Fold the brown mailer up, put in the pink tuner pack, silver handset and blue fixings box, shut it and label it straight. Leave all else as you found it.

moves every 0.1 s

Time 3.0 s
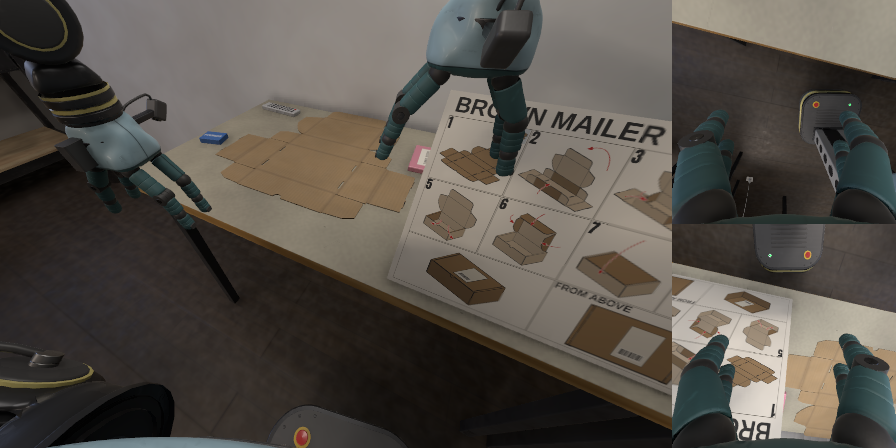C545 R532534316500600500404500526112t519434631i519566631m481566631r481434631e575494254 L433560321500600500596500474112t519566631i519434631m481434631r481566631e386517262

R501500499 L501499499
R501498499 L500498499
R501494499e500494501 L500493499e500494500
R500487499e500487500 L500487499e500487500
R500479498e500479500 L501479498e500479500
R501473498e499475500 L501473498e501474500
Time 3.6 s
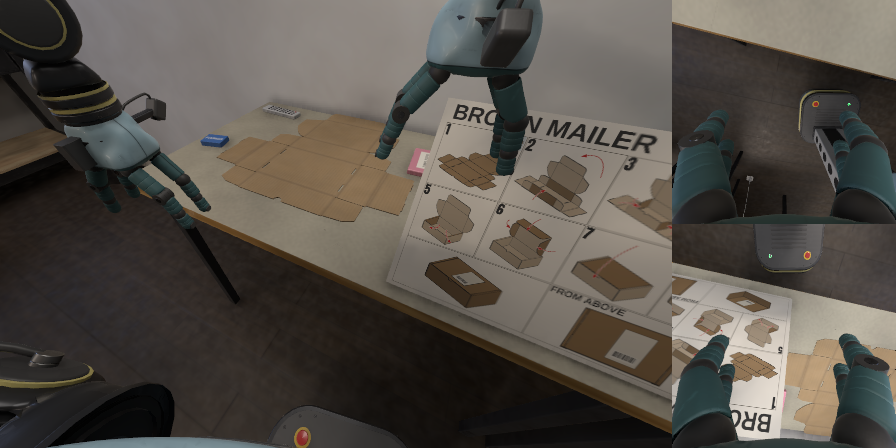C545 R532533316500600500404500527112t519434631i519566631m481566631r481434631e575493254 L433560321500600500596500474112t519566631i519434631m481434631r481566631e386516262

R501467498e498474501 L501467499e502471500
R501468499e498474501 L501468499e501472501
R501471499e499474501 L501470499e501473501
R501474499e499474501 L501473499e500474501
R501473499e500474501 L501473499e500473500
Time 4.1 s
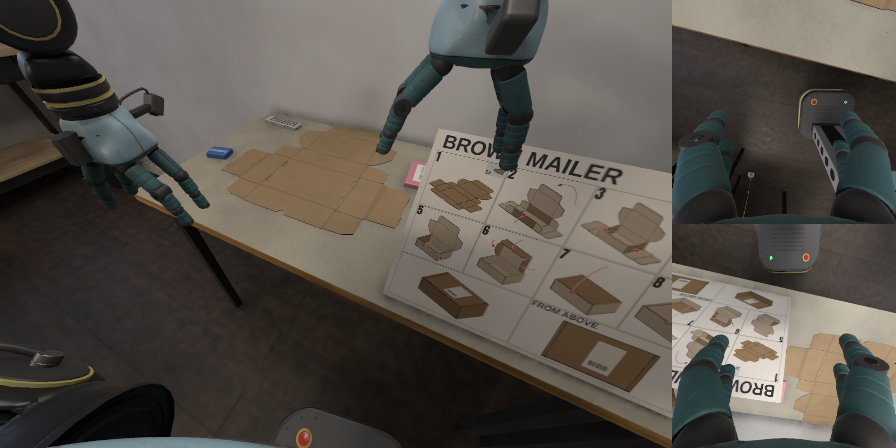C545 R532532316500600500404500527112t519434631i519566631m481566631r481434631e575494254 L433558321500600500596500474112t519566631i519434631m481434631r481566631e387516262

R501472499e500473501 L501472499e500473500
R501472498e500473501 L501472498e500472500
R501474498e500473500 L500473499e500473500
R500474498e500474500 L500474499e500474500
R500474499e500474501 L500474499e500474501
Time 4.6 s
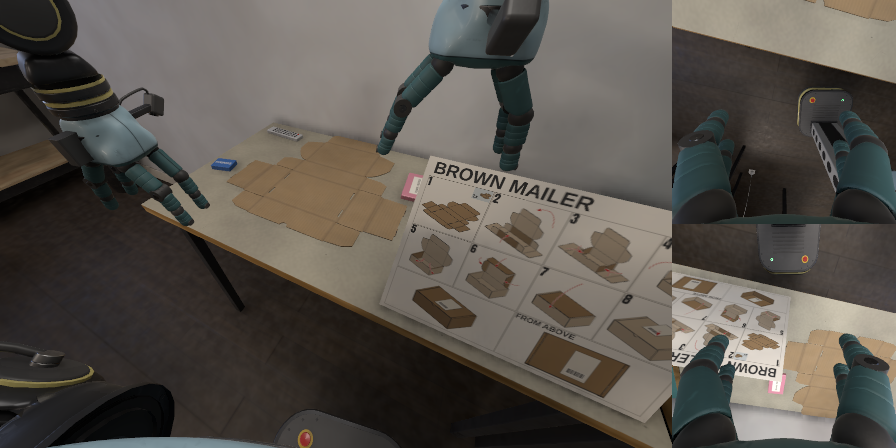C545 R532532315500600500404500527112t519434631i519566631m481566631r481434631e575494254 L433558321500600500596500474112t519566631i519434631m481434631r481566631e387516262

R500473499e500473501 L501473499e500473501
R501472499e500472501 L501471498e500472501
R501472498e500472500 L501471498e500472500
R501472498e500473500 L501472498e500473500
R501475498e500474500 L501475499e500474501
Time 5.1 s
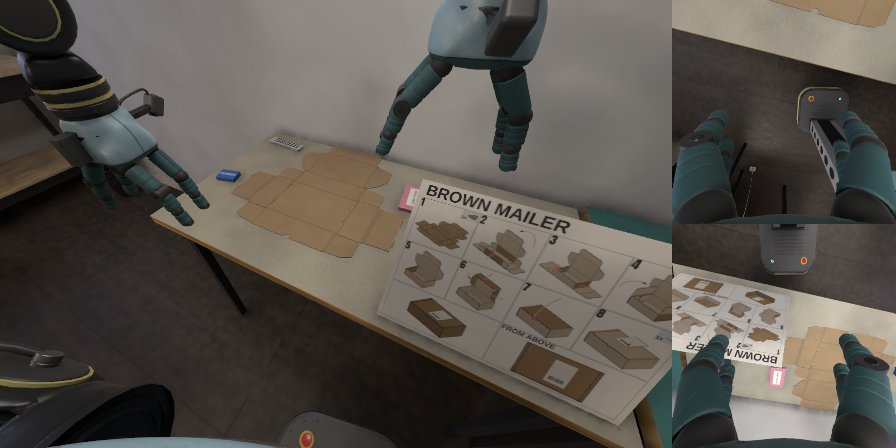C545 R532532315500600500404500527112t519434631i519566631m481566631r481434631e575493254 L433558321500600500596500474112t519566631i519434631m481434631r481566631e387515262

R501479499e501475500 L501479499e499476501
R501486499e502480500 L501485499e499482501
R501492499
hold
hold
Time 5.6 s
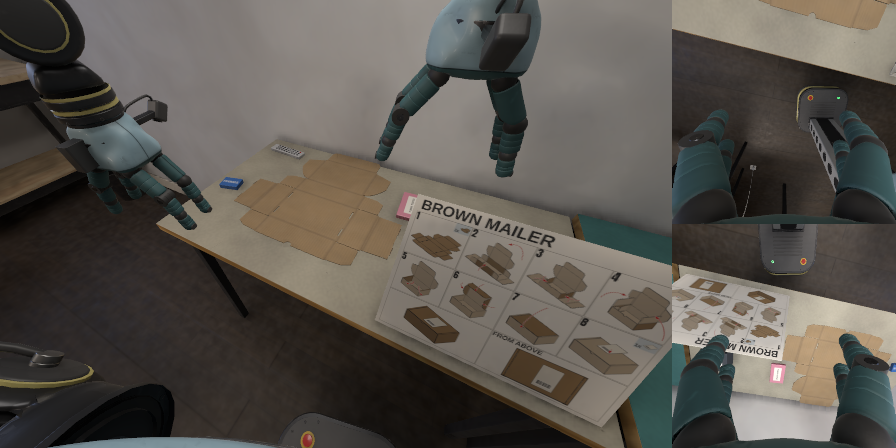C545 R532534316500600500404500527112t519434631i519566631m481566631r481434631e575494254 L434560321500600500596500474112t519566631i519434631m481434631r481566631e386517262

hold
B500502499
B499507497
B499514493
B498521490
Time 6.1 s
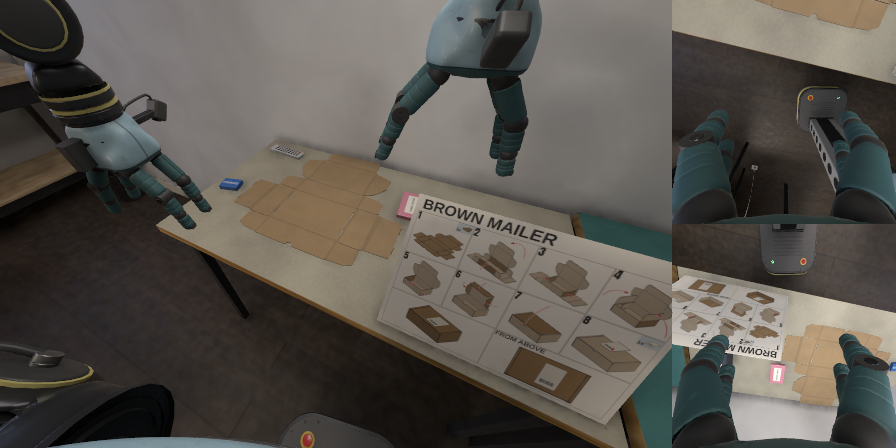C545 R532534316500600500404500527112t519434631i519566631m481566631r481434631e574494254 L433560321500600500596500474112t519566631i519434631m481434631r481566631e385517262

B498527486
B497533484
B497539480
B497545478
B497550475
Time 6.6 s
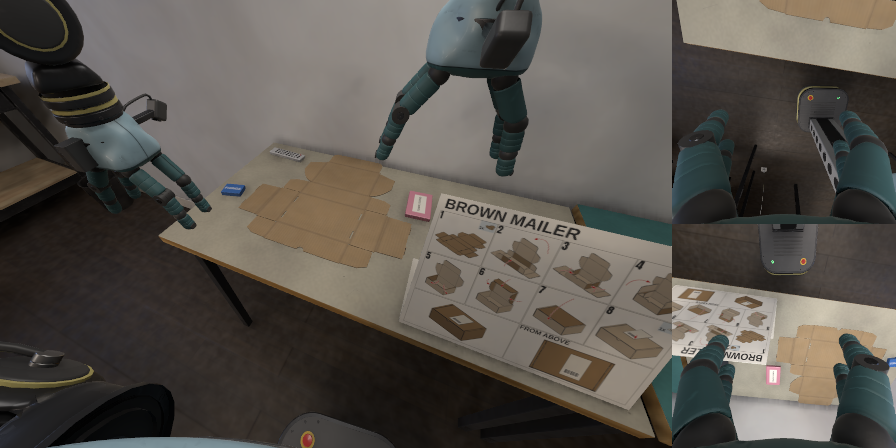C545 R532534316500600500404500527112t519434631i519566631m481566631r481434631e577494254 L433560321500600500596500474112t519566631i519434631m481434631r481566631e388517261

B496554473
B496558471
B496562470
B496565468
B496567467
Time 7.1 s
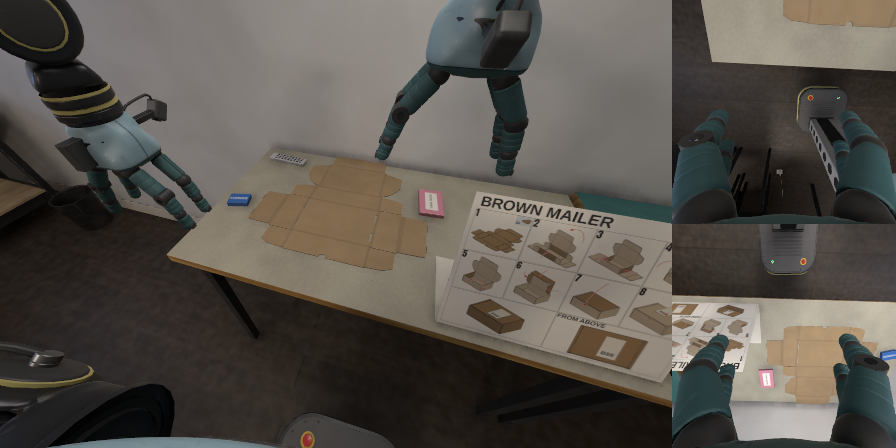C545 R532534316500600500404500527112t519434631i519566631m481566631r481434631e575494254 L433560321500600500596500474112t519566631i519434631m481434631r481566631e386517262

B496568466
B496569466
B496569465
B496569466
B495568466
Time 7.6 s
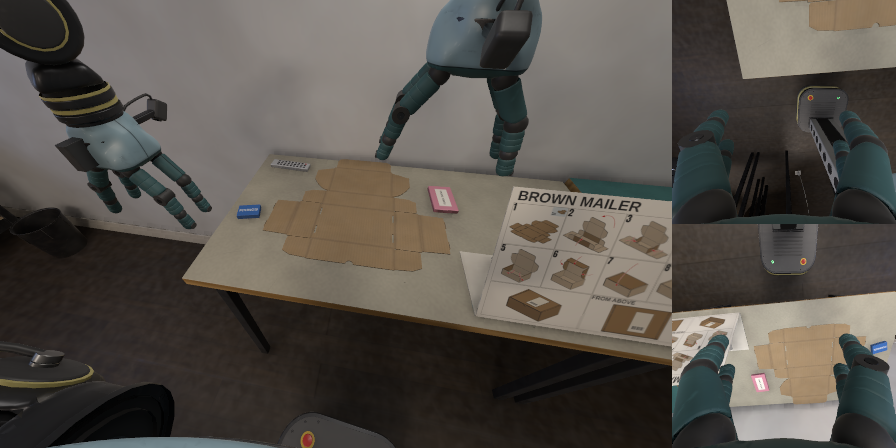C545 R532534316500600500404500527112t519434631i519566631m481566631r481434631e575494254 L434560321500600500596500474112t519566631i519434631m481434631r481566631e387517262

B495566467
B496564468
B496561470
B496557472
B496552474
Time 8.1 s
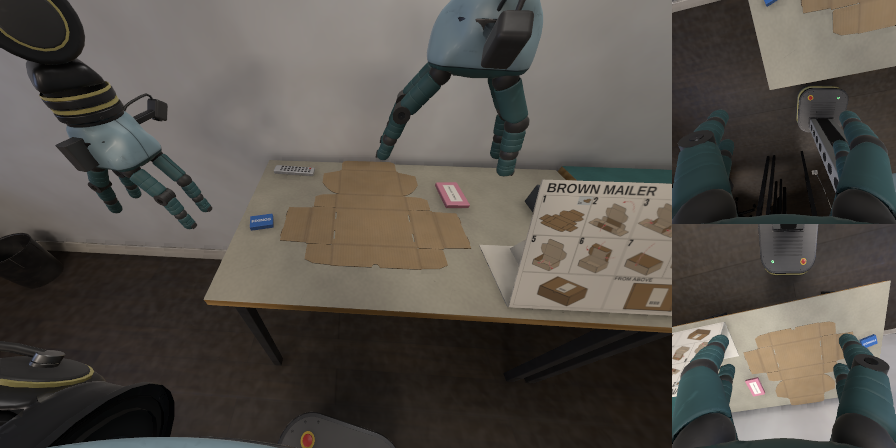C545 R533534316500600500404500527112t519434631i519566631m481566631r481434631e578494254 L434560321500600500596500474112t519566631i519434631m481434631r481566631e389517261

B497548477
B497543479
B498537482
B498531484
B498524488
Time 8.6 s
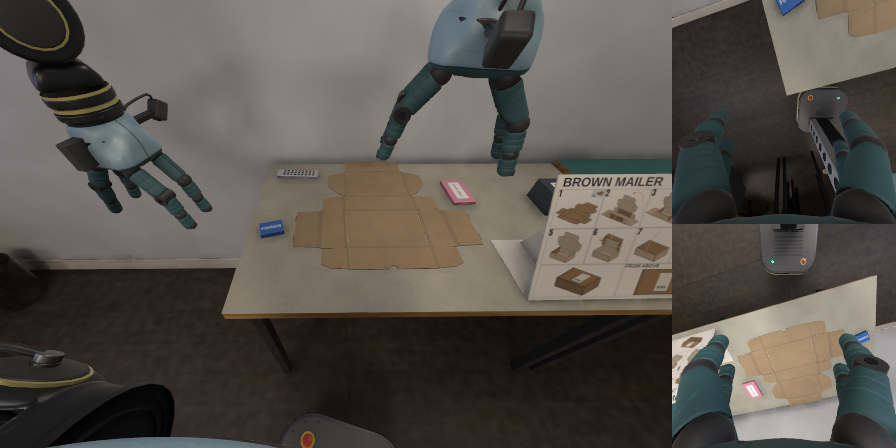C545 R533534315500600500404500527112t519434631i519566631m481566631r481434631e577494254 L434560321500600500596500474112t519566631i519434631m481434631r481566631e388517261

B498518491
B499511494
hold
hold
hold
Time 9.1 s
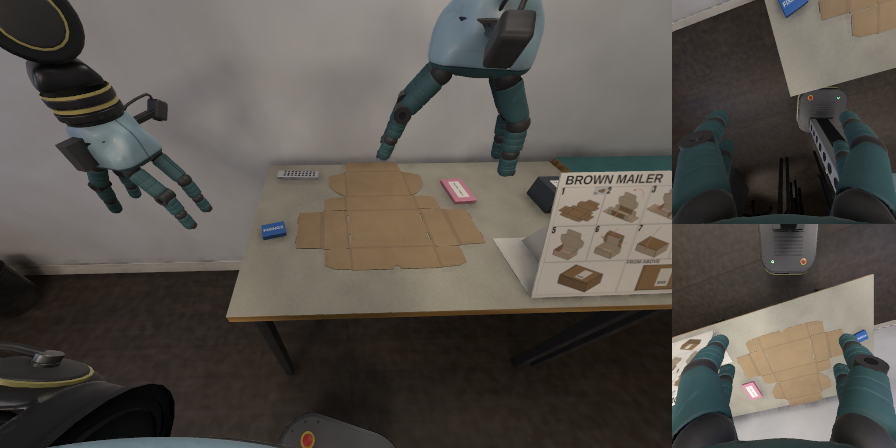C545 R533534315500600500404500527112t519434631i519566631m481566631r481434631e576494254 L434560321500600500596500474112t519566631i519434631m481434631r481566631e387517262

hold
hold
hold
hold
hold
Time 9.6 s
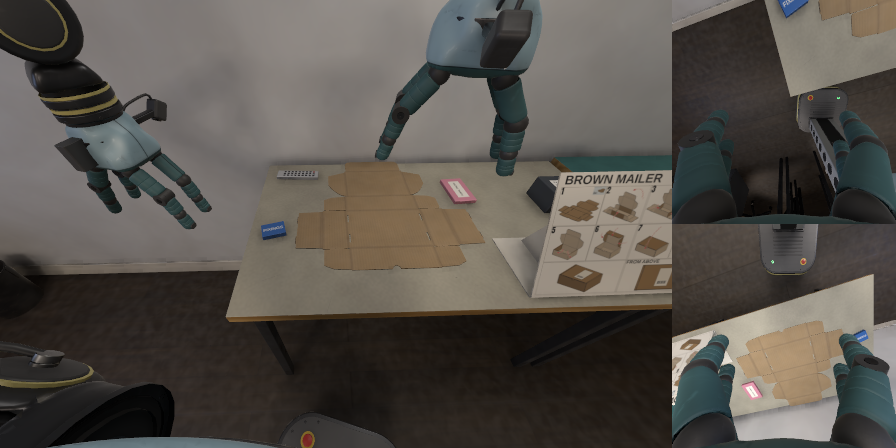C545 R532534316500600500404500527112t519434631i519566631m481566631r481434631e575494254 L434560321500600500596500474112t519566631i519434631m481434631r481566631e387517262

hold
hold
hold
hold
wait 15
L501500499
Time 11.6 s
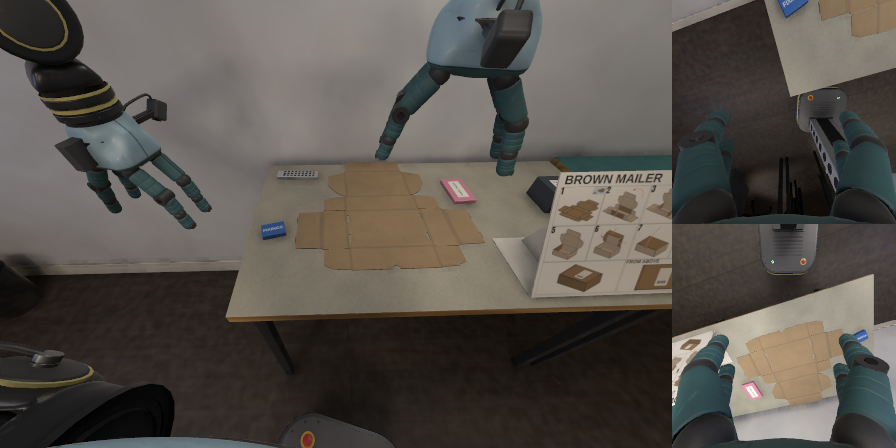C545 R532534316500600500404500527112t519434631i519566631m481566631r481434631e575494254 L433560321500600500596500474112t519566631i519434631m481434631r481566631e386517262

L502502501501500498500
L505507504502501496500
L509514508503503492500e495509503
L514521513505504489500e494513504
L519528517506505485500e492517505
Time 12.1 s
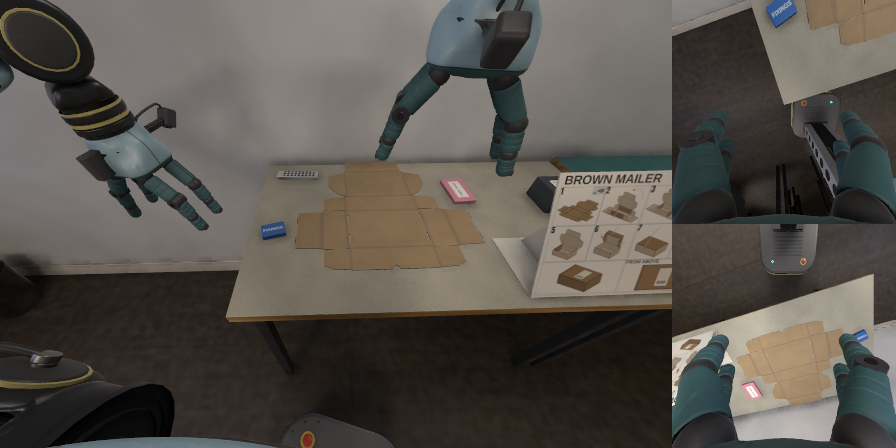C545 R532534316500600500404500527112t519434631i519566631m481566631r481434631e575494254 L437565325510599503595492471112t519566631i519434631m481434631r481566631e385520263

L526533520508506482500e490524507
L533537522510507478500e489529509
L542539523512508475500e489534511
L551539522515509472500e490538512
L560537522518510470500e492541515
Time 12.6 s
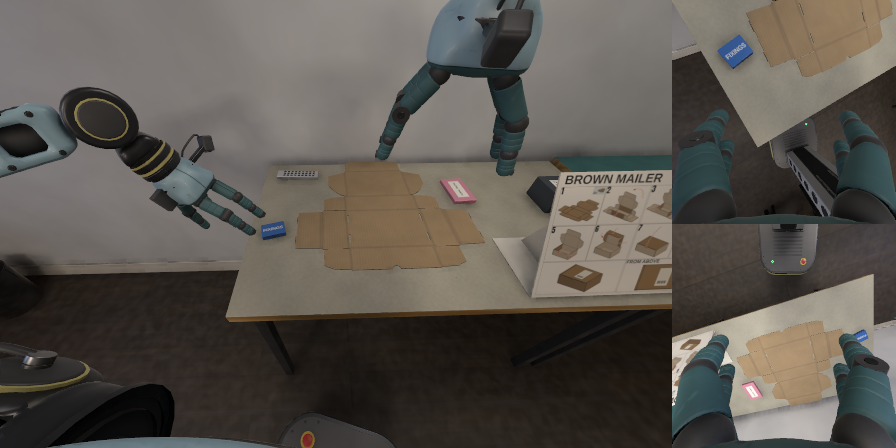C545 R532534316500600500404500527112t519434631i519566631m481566631r481434631e575494254 L451579333539591512586469459112t519566631i519434631m481434631r481566631e381532267

L567530523524511469500e494544516
L569520528533513470500e498546520
L566504537548517476500e502546522
L556484547565519485500e505543523
L542464551579519496500e507535521
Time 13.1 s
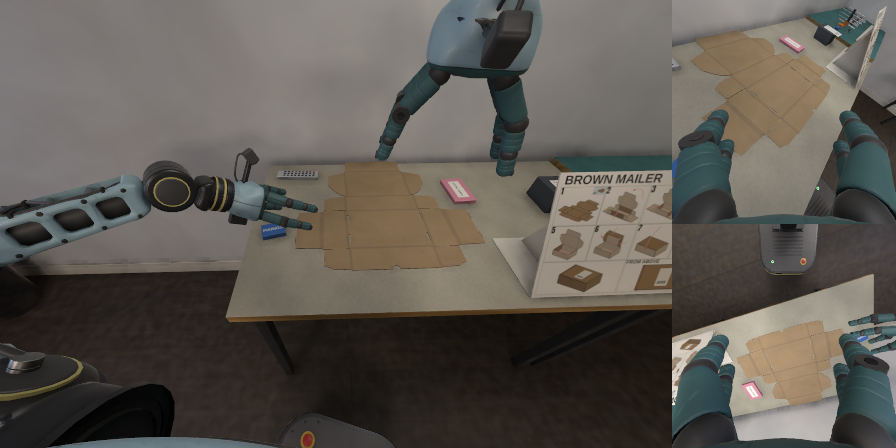C545 R532534315500600500404500527112t519434631i519566631m481566631r481434631e575494254 L480585350575551542558480421112t519566631i519434631m481434631r481566631e381551276

L530448548588518506500e509526520
L523439538592516515500
L521436524595514520500
L523438508596513523500
L527445491596514525500
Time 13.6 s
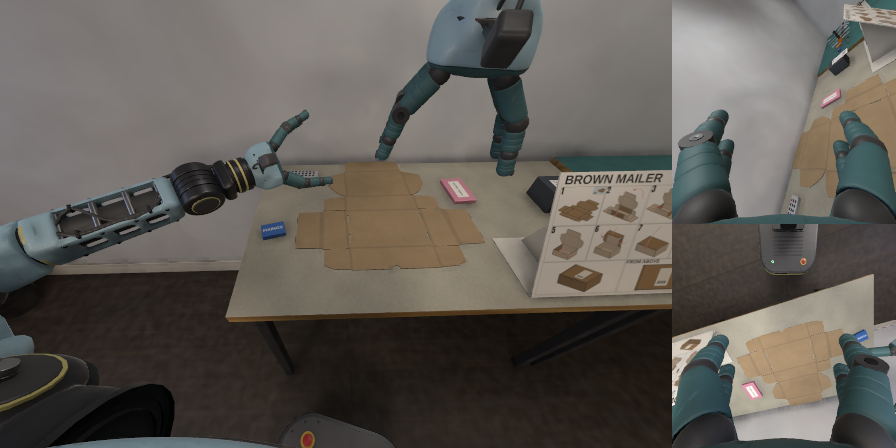C545 R532534315500600500404500527112t519434631i519566631m481566631r481434631e575494254 L490559363584496554530586460112t519566631i519434631m481434631r481566631e385561284

L532457476596514526500e514514520
L537474463595516527500e516515521
L538495455592517527500e517514521
L536513452590519528500e518511521
L532531454587521528500e518508521
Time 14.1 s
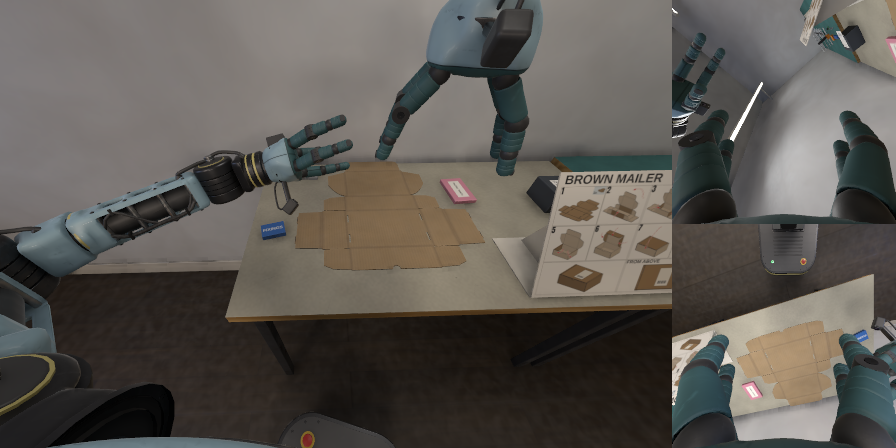C545 R532534315500600500404500527112t519434631i519566631m481566631r481434631e575494254 L505553346598483510503562578112t519566631i519434631m481434631r481566631e391566292

L526546459583523529500e519506521
L518557467579526530500e519504520
L510563477574527530500
L501566488569529531500
L493564499563529531500
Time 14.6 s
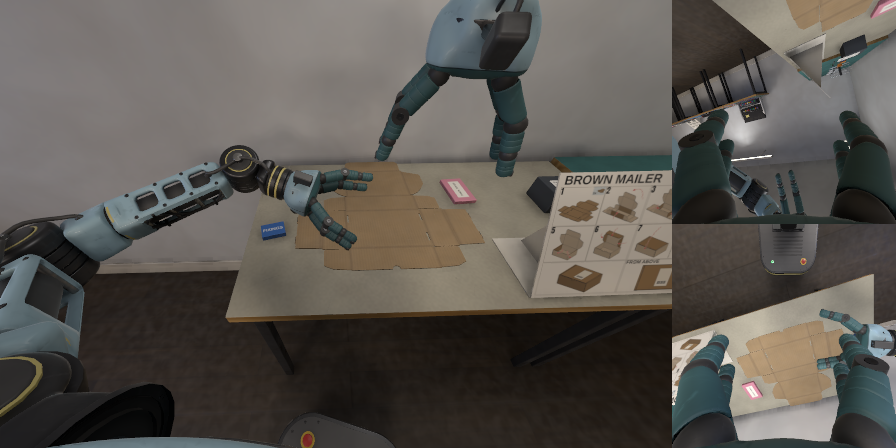C545 R532534315500600500404500527112t519434631i519566631m481566631r481434631e575494254 L510579334592533478534464587112t519566631i519434631m481434631r481566631e399568300

L485559508557529531500e518497517
L480551516550528531500e517499515
L476542521544526530500
L475533524538523528500
L475524525532520526500
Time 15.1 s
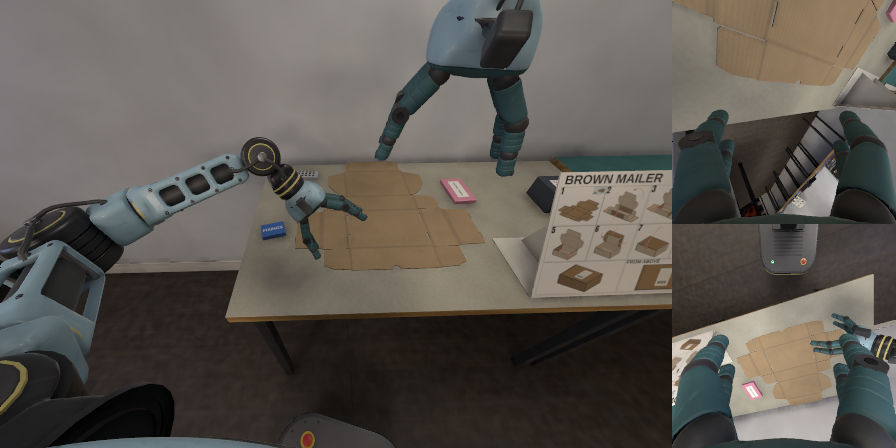C545 R532534315500600500404500527112t519434631i519566631m481566631r481434631e575494253 L501599342560579486578445529112t519566631i519434631m481434631r481566631e405566305

L477517523526516522500e511496509
L481511520520512519500e511498508
L485507515514509515500e509500506
L490503511510506510500
L495501506506503506500
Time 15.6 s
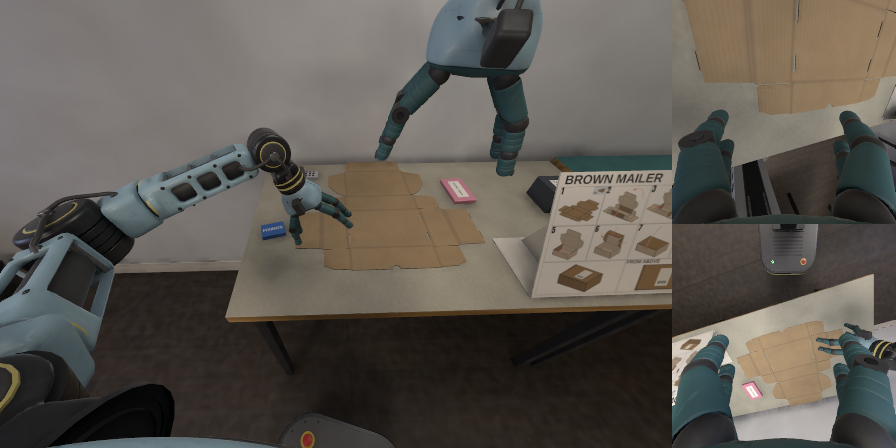C545 R532534315500600500404500527112t519434631i519566631m481566631r481434631e575494253 L493604350539592500592461503112t519566631i519434631m481434631r481566631e409565308

hold
L500499499
L500499498500500500500
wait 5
L501499498
hold
hold
hold
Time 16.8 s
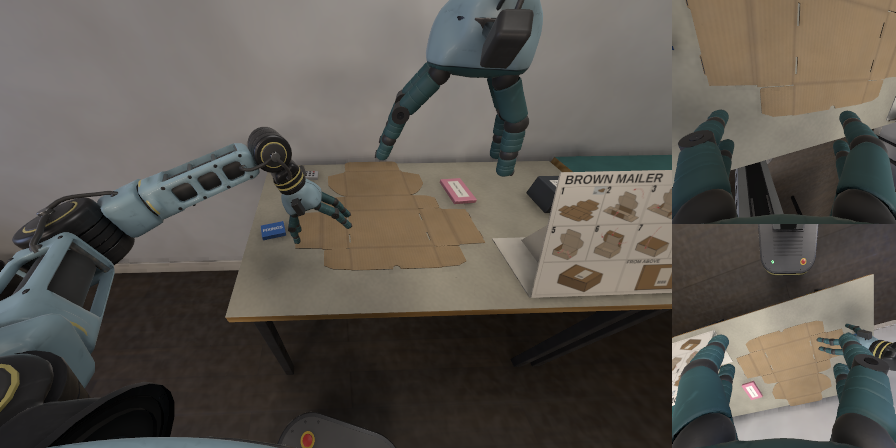C545 R532534315500600500404500527112t519434631i519566631m481566631r481434631e575494253 L493604351538593501593462502112t519566631i519434631m481434631r481566631e409565308

hold
R500500499500499500500
R498502501501496501500
R496505503502492503500
R494509506503486505500e504504504
R491513508503481507500e505505505
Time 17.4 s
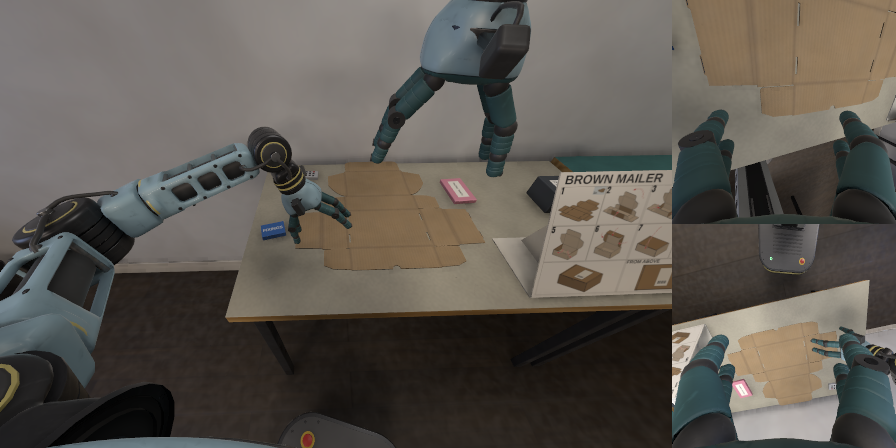C545 R530536317497600502401496516112t519434631i519566631m481566631r481434631e576495254 L493604351538593501593462502112t519566631i519434631m481434631r481566631e409565308

R488515511505476509500e506506507
R485518513507471510500e508508509
R482520515510467511500e510510510
R479522516513463513500e511511510
R475522517516459514500e512513511
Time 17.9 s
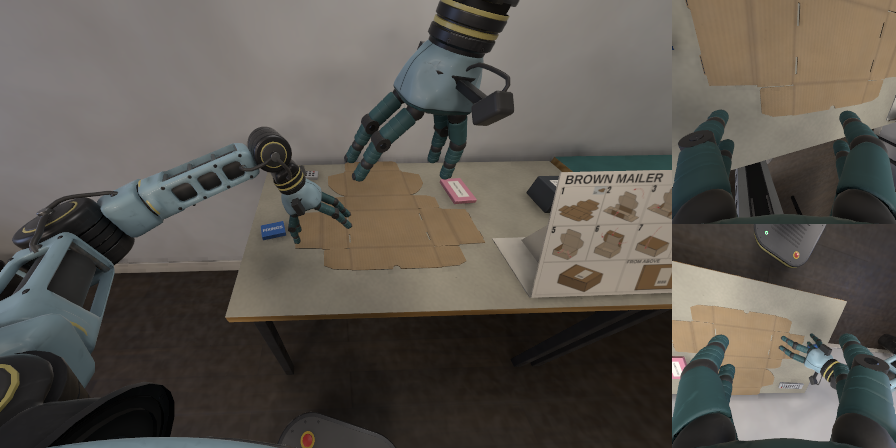C545 R523544324479597508406483470112t519434631i519566631m481566631r481434631e579498257 L493604350538593501593462502112t519566631i519434631m481434631r481566631e409565308

R473522518519456515500e514514512
R471522517524454514500e515516513
R469521517528453515500e516518512
R468519516533453515500e517520512
R468516515538453514500e517521512
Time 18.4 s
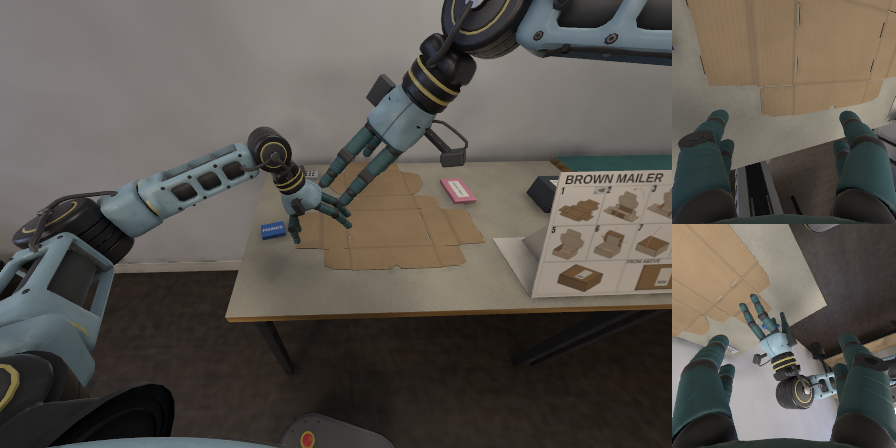C545 R509553332451585519451491413112t519434631i519566631m481566631r481434631e585504262 L493604350538593501593462502112t519566631i519434631m481434631r481566631e409565308

R469513515544455513500e518522511
R471509514549458512500e519524511
R473505513553462511500e519526510
R476500512556467510500e519527509
R480494512559474509500e519529508
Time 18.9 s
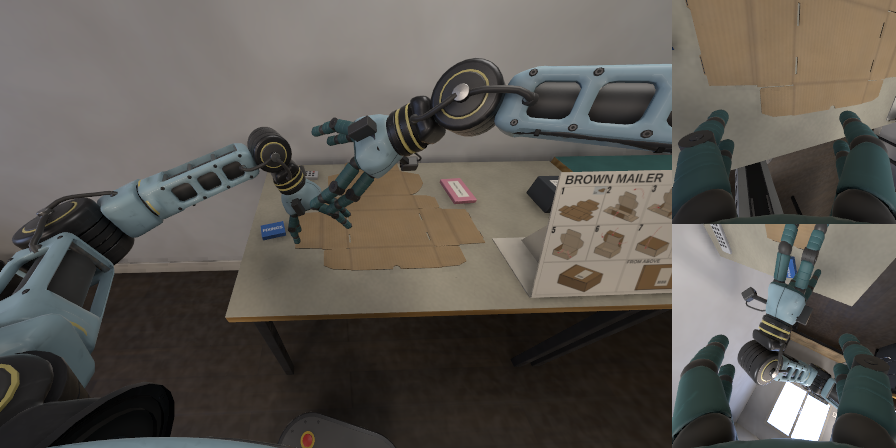C545 R496555339424556534503555416112t519434631i519566631m481566631r481434631e592514266 L493604350538593501593462502112t519566631i519434631m481434631r481566631e409565308

R486484515560485510500e519531508
R497472523558500513500
R518459538549519518500e521537506
R547456554531539524500e520540505
R579471566508555527500e518538503
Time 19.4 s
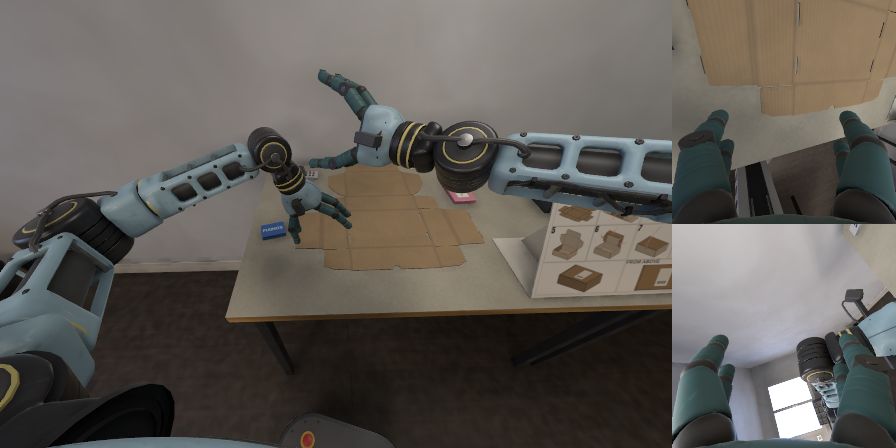C545 R502540354429503570478594473112t519434631i519566631m481566631r481434631e600527269 L493604350538593501593462502112t519566631i519434631m481434631r481566631e409565308

R602499565486562528500e514534502
R611530552470561526500e511530501
R609557533460557522500e508529502
R601577513452552518500e504528504
R589588496447547516500e498527508
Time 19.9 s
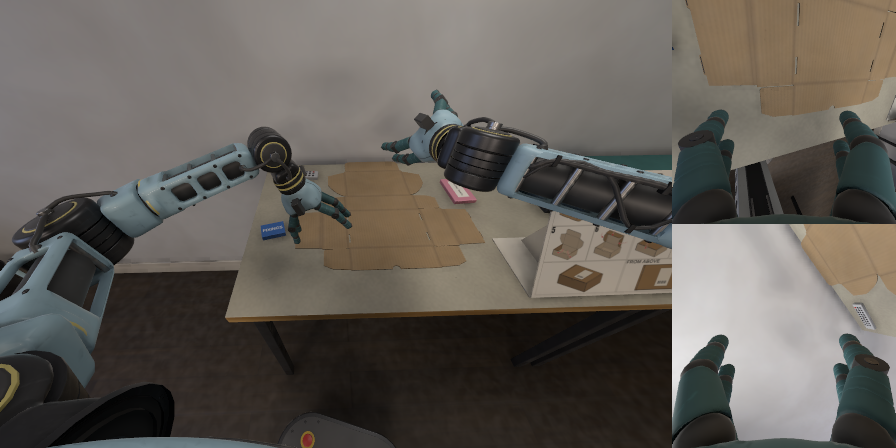C545 R547558372498533594429566476112t519434631i519566631m481566631r481434631e605540269 L493604350538593501593462502112t519566631i519434631m481434631r481566631e409565308

R574592484443543517500e492524511
R557587477444538518500e484525517
R539576474449533519500e480524518
R523563474456527518500
R512551475463522517500
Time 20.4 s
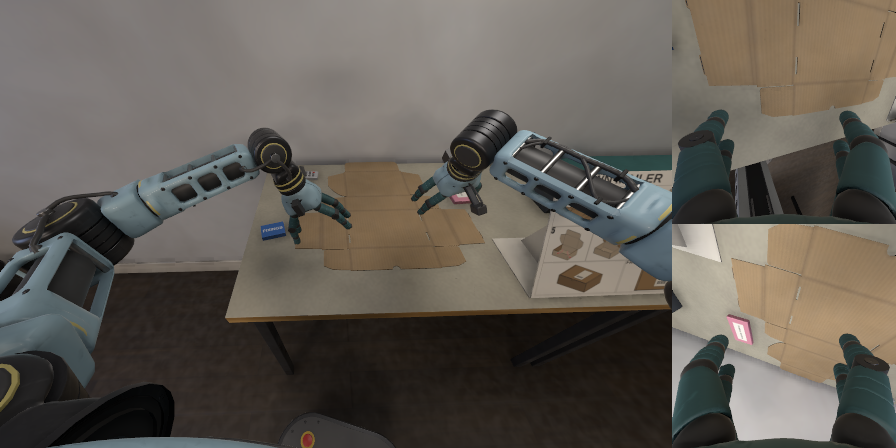C545 R568592362517589542405527483112t519434631i519566631m481566631r481434631e600550274 L493604350538593501593462502112t519566631i519434631m481434631r481566631e409565308

R505540476469517515500
R500532477473514514500
R498526479477511512500
R497519482482509510500
R497514485486506507500
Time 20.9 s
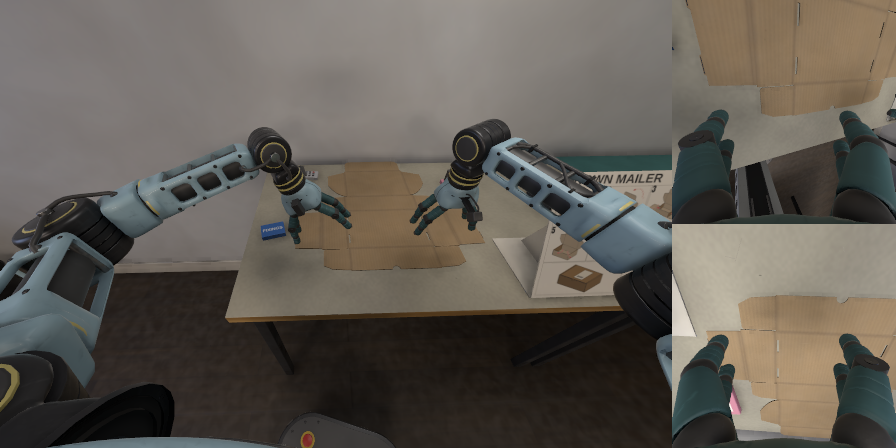C545 R567605353504600506400504495112t519434631i519566631m481566631r481434631e594556278 L492604350538593501593462502112t519566631i519434631m481434631r481566631e409565308

R497508490491504505500
R498504493
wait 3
R500500499
hold
R500501499t500507500i500493500m500493500r500507500 L501500499t500493500i500507500m500507500r500493500
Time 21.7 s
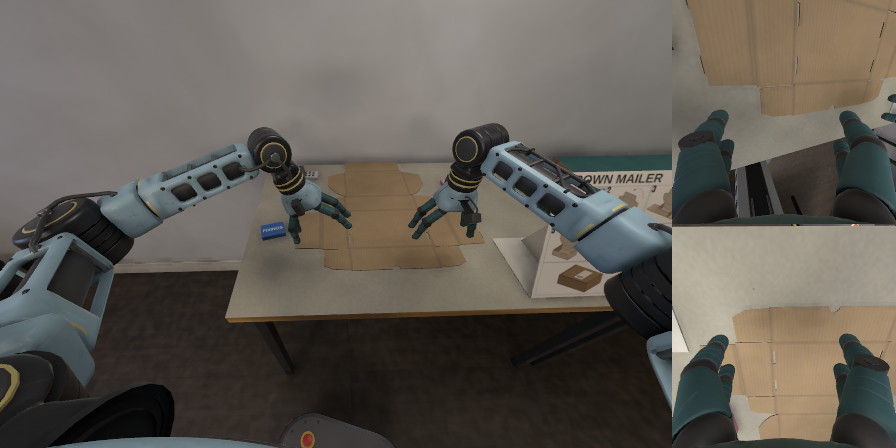C545 R567607351500600500400500498112t519434631i519566631m481566631r481434631e593557279 L492604350538593501593462502112t519566631i519434631m481434631r481566631e409565308

R499504499t500512500i500488500m500488500r500512500 L502504499t500488500i500512500m500512500r500488500
R498508498t500511500i500489500m500489500r500511500 L503508499t500489500i500512500m500512500r500488500
R497511498t500511500i500489500m500489500r500511500 L504512499t500489500i500511500m500511500r500489500
R496513499t500511500i500489500m500489500r500511500 L504513499t500489500i500511500m500511500r500489500
R496513499t500511495i500489497m500489497r500511497 L504513499t500489495i500511496m500511496r500489496
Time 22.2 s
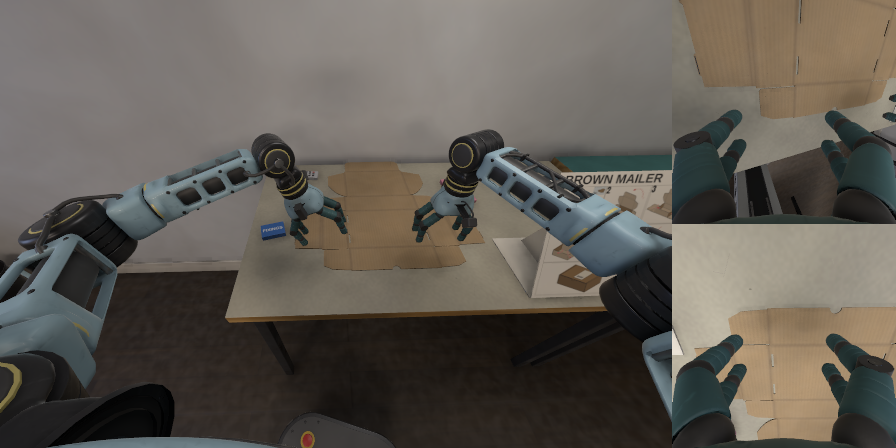C545 R566610351500600500400500498083t519451631i519550632m481550632r481450632e592558279 L494608350537593501593463502083t519549631i519450631m481450631r481550631e409566308

R496513499t500511489i500489492m500489492r500511492 L505513499t500489489i500511491m500511491r500489491
R496513498t500506491i500494494m500494494r500506494 L505513499t500494491i500506494m500506494r500494494
R496513498i500495493m500495493r500505493 L505513499t500498497i500504497m500504497r500496497
R496513498t500507500i500487498m500487498r500513498 L504512499t500492499i500514497m500514497r500486497
R496513498t500501500i500498497m500498497r500502497 L504512499t500499499i500503497m500503497r500497497
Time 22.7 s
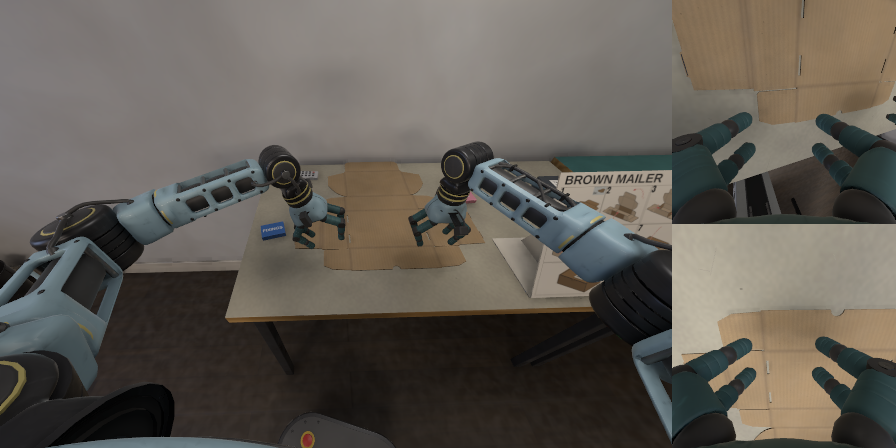C545 R564616351500600500400500498061t519462622i519539624m481539624r481461624e591561279 L495613350538593501593462502062t519539623i519461625m481461625r481539625e411568308

R496513498t500508497i500489498m500489498r500511498 L504513499t500493498i500511498m500511498r500489498
R496512499t500513495i500481495m500481495r500519495 L504513499t500488495i500519494m500519494r500481494
R496512499t500496500i500504499m500504499r500496499 L504513499t500503500i500496500m500496500r500504500
R496513499t500491501i500511498m500511498r500489498 L505512499t500508500i500489498m500489498r500511498
R496513498t500490501 L505513499
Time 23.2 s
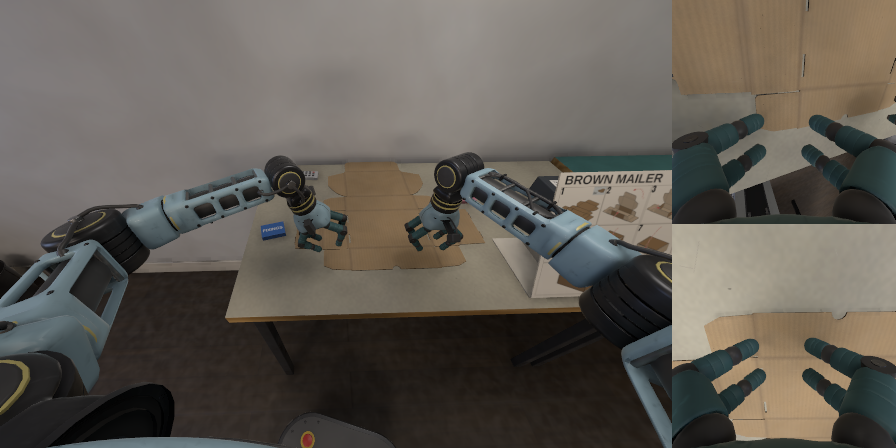C545 R562622351500600500400500498049t519466621i519531621m481531621r481469621e590564279 L497619350538593501593462502048t519534621i519469622m481469622r481531622e412570309

R496513498 L505513499
R496512498 L504513499
R496512498500500501500 L504511499
L502507499
R499504499
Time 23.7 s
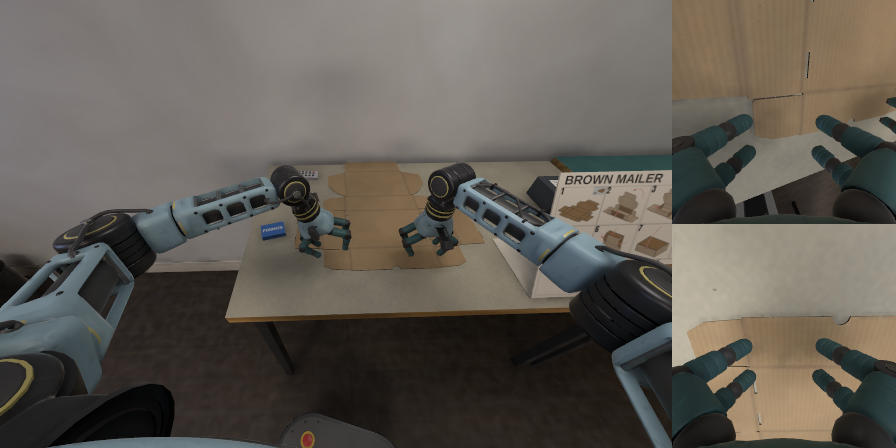C545 R560627351500600500400500498060t519462620i519538620m481538620r481462620e589566279 L499624350538593501593462502060t519538620i519462620m481462620r481538620e414572309

hold
L500500499
hold
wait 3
R501498498
hold
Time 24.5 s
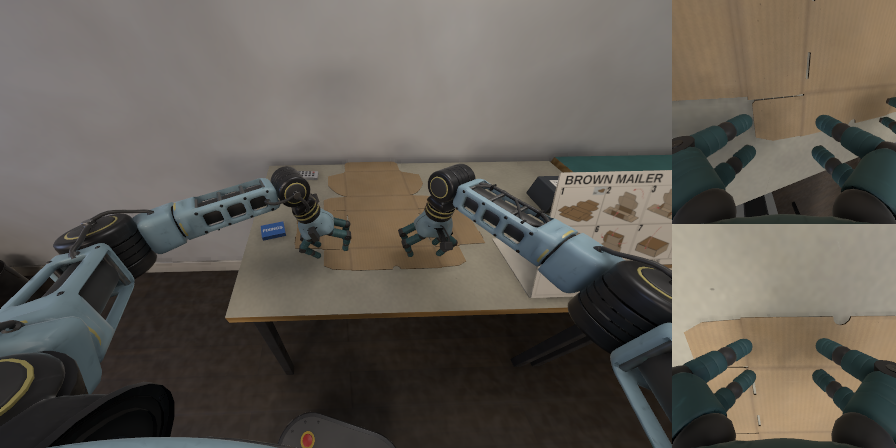C545 R560628351500600500400500498060t519462620i519538620m481538620r481462620e589567279 L499625351538593501593462502060t519538620i519462620m481462620r481538620e414573309

hold
R500499498
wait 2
R500501498 L501500498
R500510498 L501507498
R499520498 L501515498
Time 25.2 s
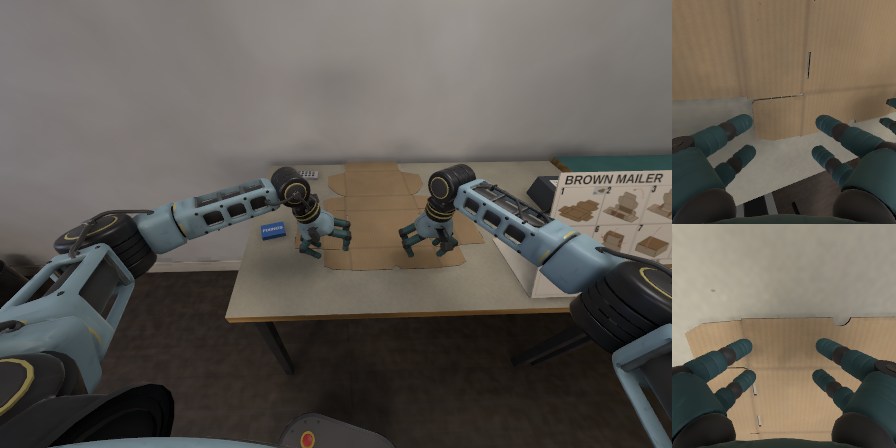C545 R560628350500600500400500498060t519462620i519538620m481538620r481462620e589567279 L499625350538593501593462502060t519538620i519462620m481462620r481538620e414573309

R499526499 L501522499
R500525499 L502522499
R500517499 L502515499
hold
R500507498500500500500
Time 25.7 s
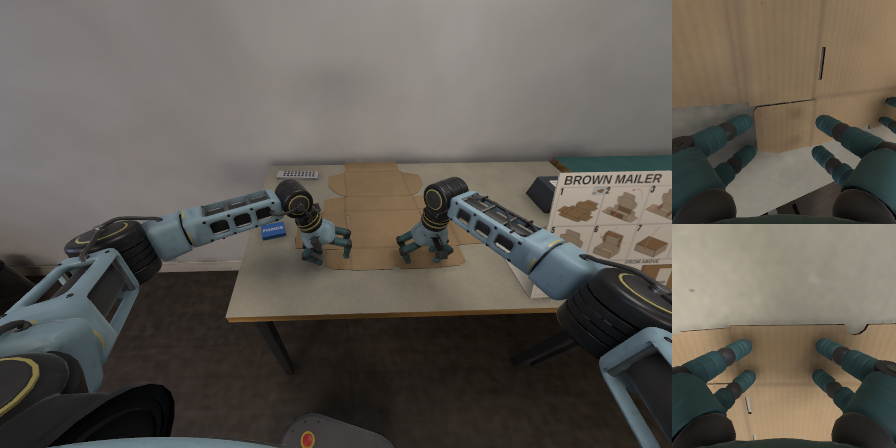C545 R560635351500600500400500498060t519462620i519538620m481538620r481462620e587570280 L500633350538593501593462502060t519538620i519462620m481462620r481538620e415576309

L501501500
hold
Ri500500501m500500501r500501501
L503501500
L508501501500500500500
Rt500501501 L510501501
Rm500501501 L509501500
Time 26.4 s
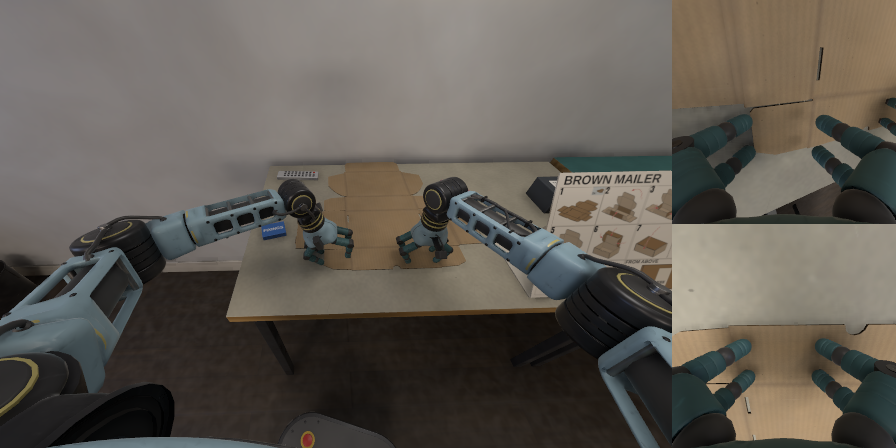C545 R561635351500600500400500498060t519461620i519537619m481537620r481461620e587570280 L501633351537593501593463502059t519538620i519462620m481462620r481538620e417576310

Ri500501501r500502501 L505498500
Ri500501502 L503493499m500500501
L504486499
L504478500500500497500
L507472500500500494500
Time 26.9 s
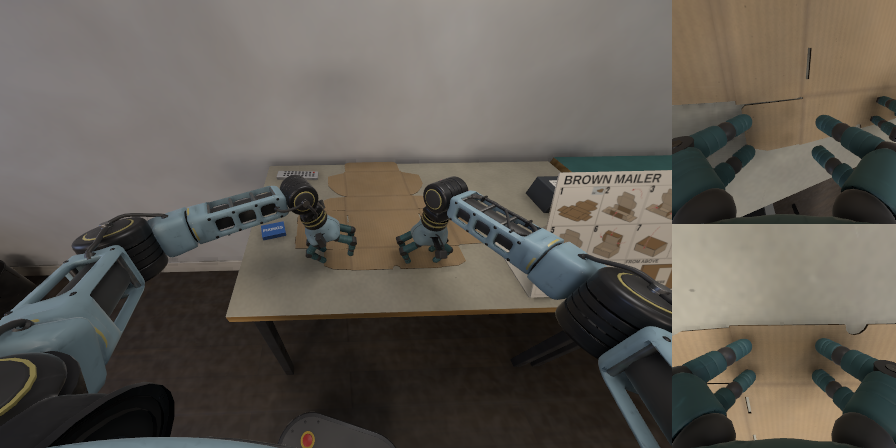C545 R560635351500600500400500498060t519462620i519538620m481538620r481462620e587570280 L503630351537593501593463502060t519538620i519462620m481461620r481538620e417575310

Rm500501501 L510468501501500490500m500501500
Ri500501501 L516467500501500487500
Rr500502501 L522467501501500484500
L529472500500500483500
L536480501500500483500
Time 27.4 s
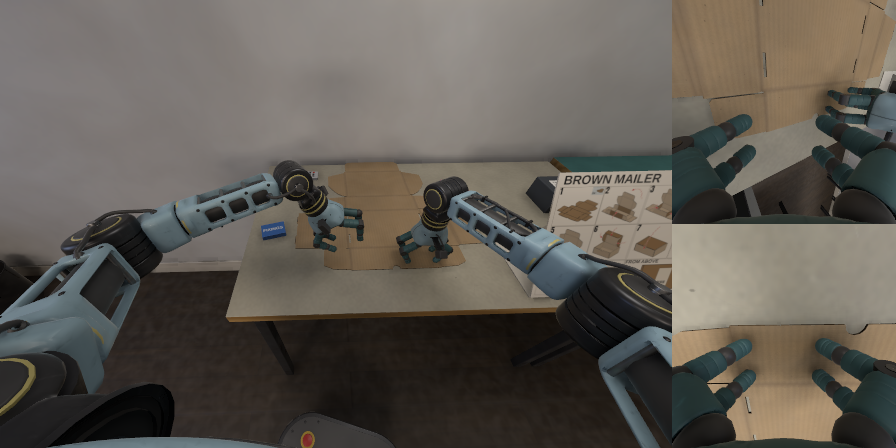C545 R560635351500600500400500498060t519462620i519538620m481538620r481462620e587570280 L510616351554584502584446502060t519538620i519462620m481462621r481538620e416574310

L540492501500500485500
L540504502500500489500
Rr500502500 L536514501501500492500
L532520501501500493500
L528523500501500494500
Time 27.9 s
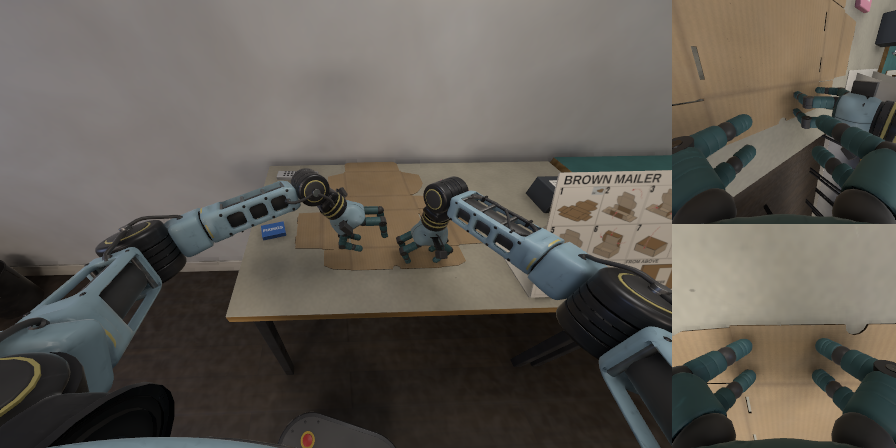C545 R560635351500600500400500498060t519462620i519538620m481538620r481462620e587570280 L526616352567574501574433502060t519538620i519462620m481462621r481538620e424579311

L523526500501500494500
L517523500500500495500
hold
L502501500500500506500
Ri500501501r500502500 L496486499500500520500
